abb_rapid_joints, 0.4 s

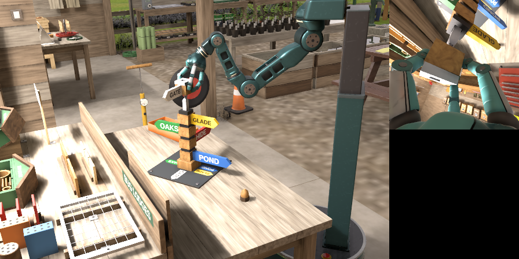R joints -26 48 108 -3 -106 -131, 549 292 401, 12 55 -82, -98 21 1, 46, tips 0 -60 155, 15 8 154, -15 8 154. Torso joints 636. Base. Camera -89 1878 892, 34 -86 -38, -94 -35 -5
MoveAbsJ [-25.6,47.8,108.5,-3.0,-105.7,-131.3], vmax, fine, tool0;
g_MoveTo 45.8;
Set_thumb [0.0,-59.9,155.0];
Set_index [14.6,8.4,154.4];
Set_middle [-14.5,8.4,154.4];
Set_torso [635.7];
Set_base [0.0,0.0,0.0];

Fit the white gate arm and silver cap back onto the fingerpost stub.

MoveAbsJ [-25.2,44.3,109.3,-2.1,-102.2,-130.5], vmax, fine, tool0;
g_MoveTo 31.1;
Set_thumb [0.0,-25.9,151.0];
Set_index [-0.1,-0.4,146.7];
Set_middle [0.4,-0.3,146.2];
Set_base [0.1,0.0,0.0];
